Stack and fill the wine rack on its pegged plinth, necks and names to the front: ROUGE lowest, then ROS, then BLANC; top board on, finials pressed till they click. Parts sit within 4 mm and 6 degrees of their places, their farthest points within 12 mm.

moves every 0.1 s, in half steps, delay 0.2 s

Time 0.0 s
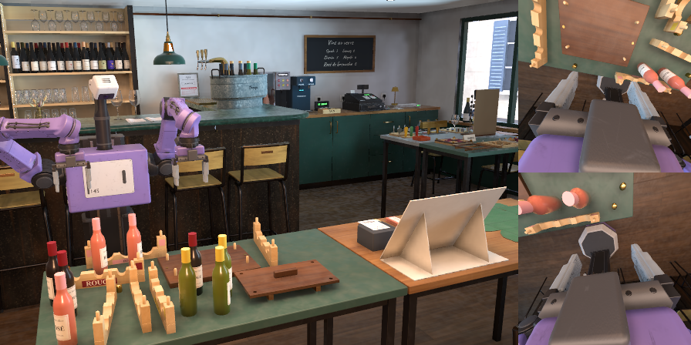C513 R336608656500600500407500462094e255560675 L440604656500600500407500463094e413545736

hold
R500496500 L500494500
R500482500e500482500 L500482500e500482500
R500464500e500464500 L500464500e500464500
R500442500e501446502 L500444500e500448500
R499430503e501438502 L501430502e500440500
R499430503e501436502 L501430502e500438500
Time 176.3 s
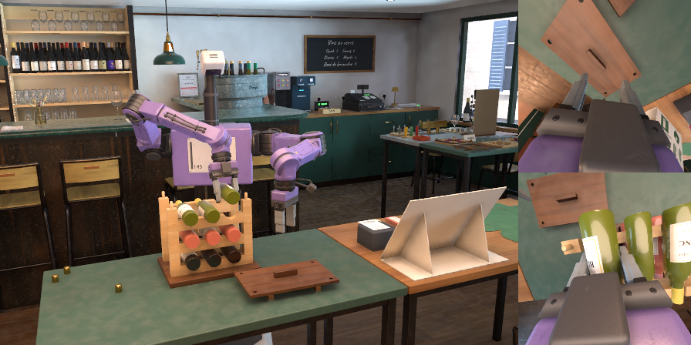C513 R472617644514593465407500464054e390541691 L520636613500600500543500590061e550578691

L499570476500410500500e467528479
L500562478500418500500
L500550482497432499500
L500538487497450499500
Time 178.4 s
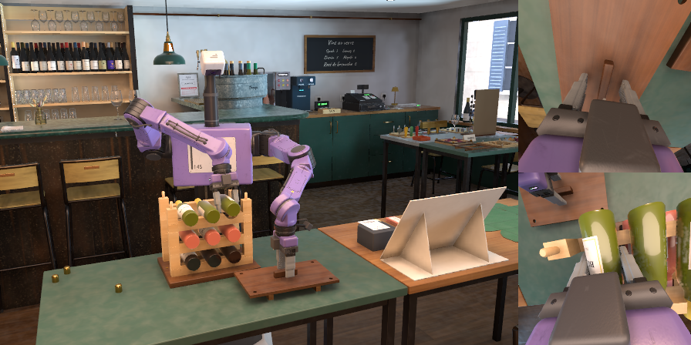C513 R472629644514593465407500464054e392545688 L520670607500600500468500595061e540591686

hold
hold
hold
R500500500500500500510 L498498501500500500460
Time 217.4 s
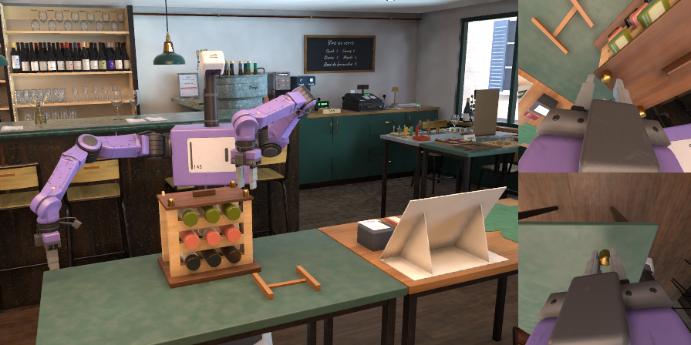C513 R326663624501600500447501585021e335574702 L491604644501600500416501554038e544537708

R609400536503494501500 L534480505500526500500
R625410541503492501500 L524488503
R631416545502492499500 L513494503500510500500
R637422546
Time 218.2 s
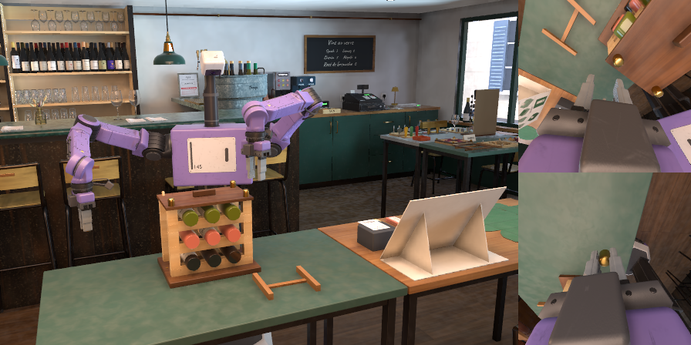C513 R358634634500600500442500582021e333558712 L498599645500600501427500568038e549539710

R642428548500492500500
R642428548
R641428546502494499500
R641428546502494499500
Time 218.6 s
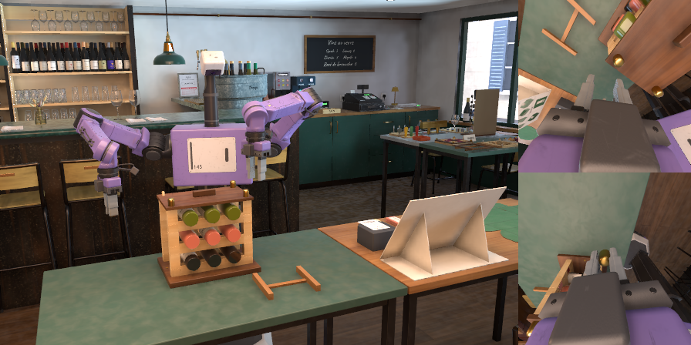C513 R378623641500600500439500579021e337552712 L498599645500600501427500568038e549539710

R643428545502492499500
R636436545
R622446540501494497500
R598462533501494497500
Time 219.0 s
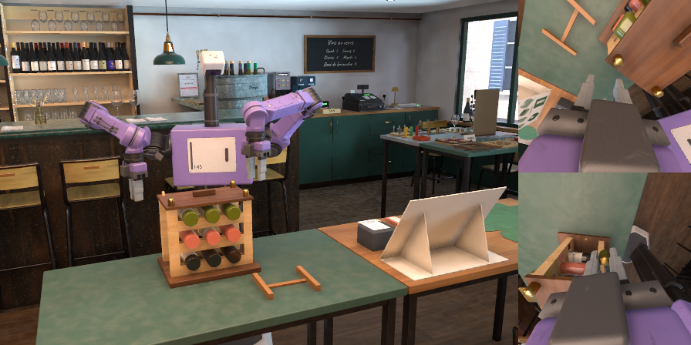C513 R399613647500600500437500578021e345545709 L498599645500600501427500568038e549539710

R568476523
R541490515
R522496507
R508500503500500500500
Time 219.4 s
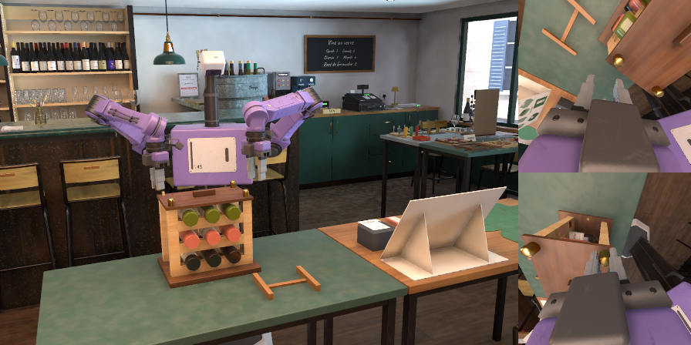C513 R414607652500600500435500576021e351541706 L498599645500600501427500568038e549539710

hold
hold
hold
R500502500
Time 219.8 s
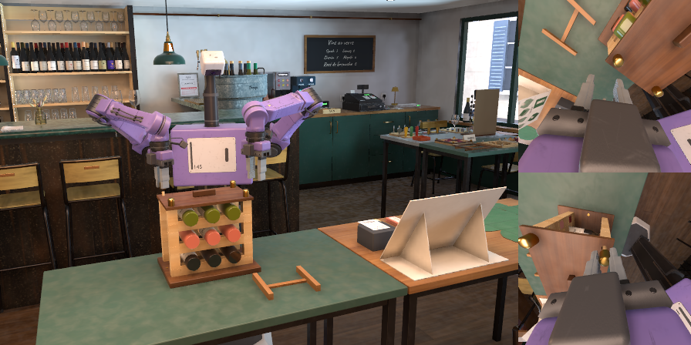C513 R415607653500600500435500576021e351541706 L498599645500600501427500568038e549539710

R500508500
R500514500
R500520500
R500524500
R500526500
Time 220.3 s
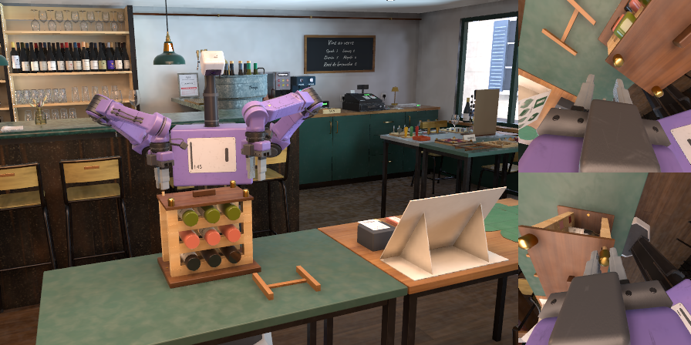C513 R415608653500600500435500576021e351542706 L498599645500600501427500568038e549539710

R501524502
R501520502
hold
R500506500
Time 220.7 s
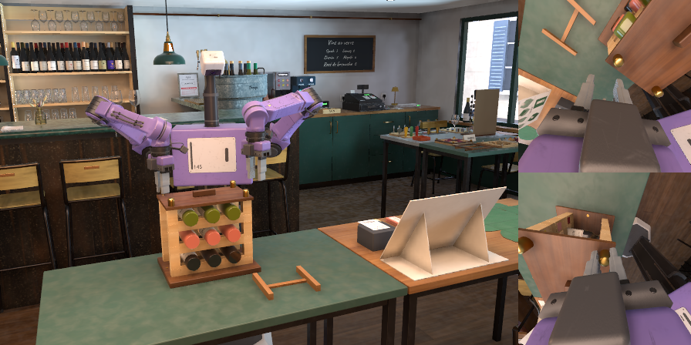C513 R415612653500600500435500576021e351543705 L498599645500600501427500568038e549539710

R500504500
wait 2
R500508500
R500512500
R500518500
R500524500
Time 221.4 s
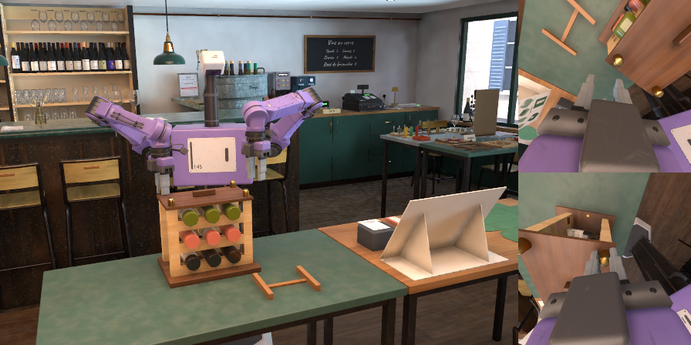C513 R415612653500600500435500576021e351543705 L498599645500600500427500568038e549539710

R500526500
hold
hold
R501520502
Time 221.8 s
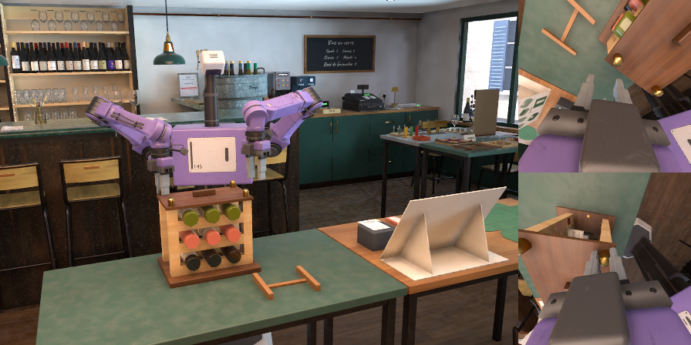C513 R415613653500600499435501576021e351543704 L498599645500600500427500568038e549539710

R500512500
R500504500
R500502500
hold
hold
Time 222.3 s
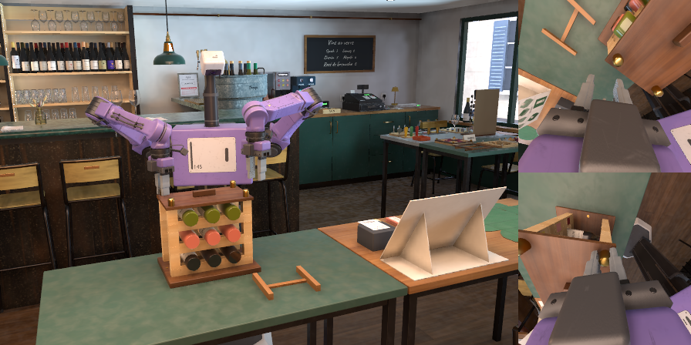C513 R415613653500600500435501576021e351543704 L498599645500600500427500568038e549539710

hold
R500498500
R500494500500500500500
R500492500
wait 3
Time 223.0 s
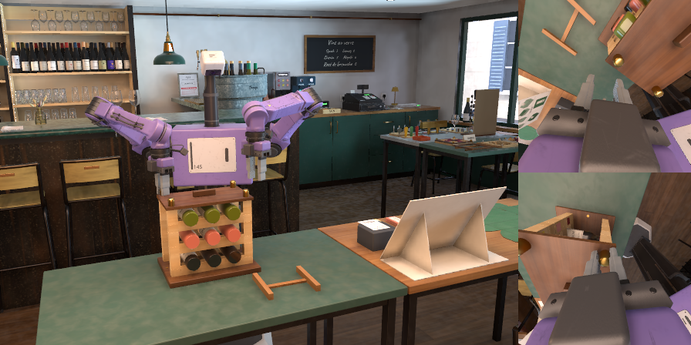C513 R415613653500600500435500576021e351543705 L498599645500600501427500568038e549539710

hold
R501494502500500500539 L501500502500500500522
hold
hold
hold
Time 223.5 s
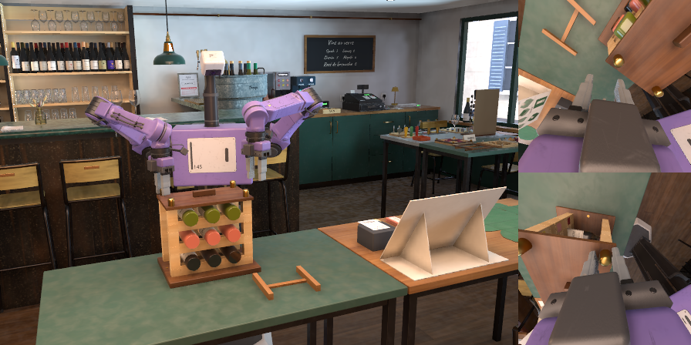C513 R415612653500600500435500576059e351543705 L498599645500600501427500568060e549539710

R500498500
R499490498
R495470498
R489446497
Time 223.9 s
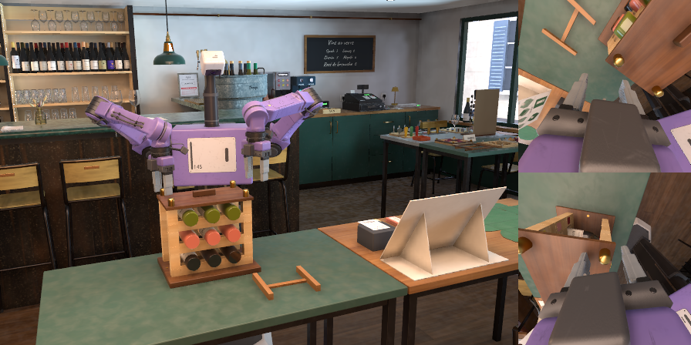C513 R415612653500600500435500576060e351543705 L498599645500600501427500568060e549539710

R476426497e497476529
R458414493e492474538
R441412490
R431416488
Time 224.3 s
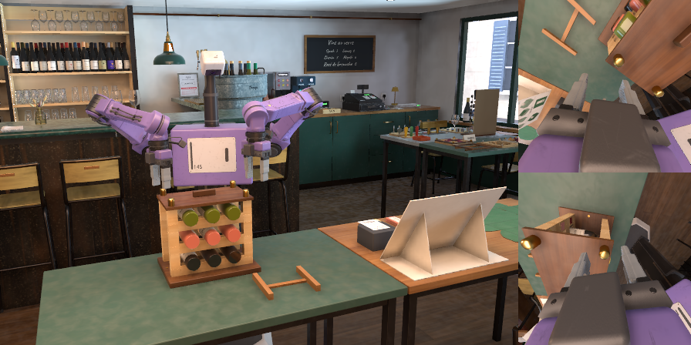C513 R413603652500600500435500576060e350540708 L498599645500600501427500568060e549539710

R435428488 L498498501
R448446491
R465464493
R480480497
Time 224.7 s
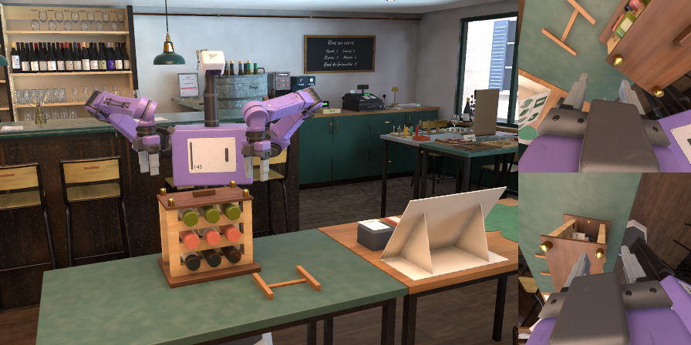C513 R403591650501600500435501576060e348538714 L498599645500600501427500568060e549539711

hold
hold
hold
hold
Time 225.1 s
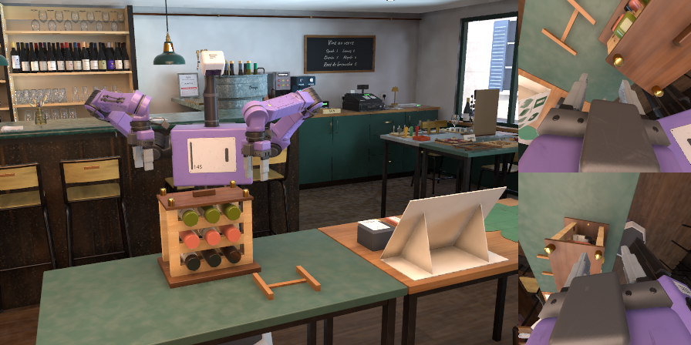C513 R401589650500600500435500576060e347538715 L498599645500600501427500568060e549539711

hold
hold
hold
hold
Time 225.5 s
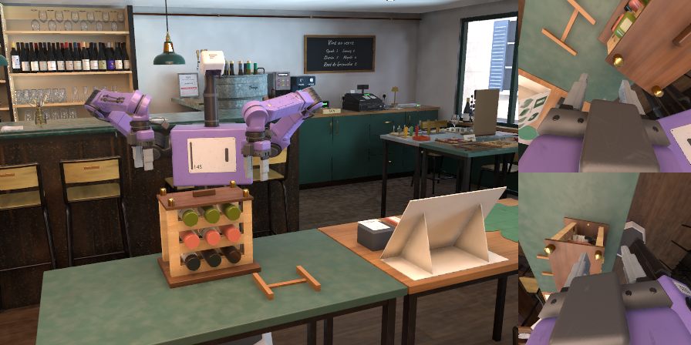C513 R401589650500600500435500576060e347537715 L498599645500600501427500568060e549539711

hold
hold
hold
hold
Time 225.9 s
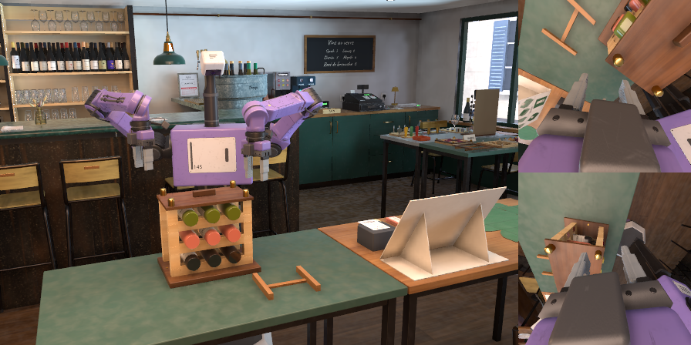C513 R401589650500600500435500576060e347537715 L498599645500600501427500568060e549539711

done
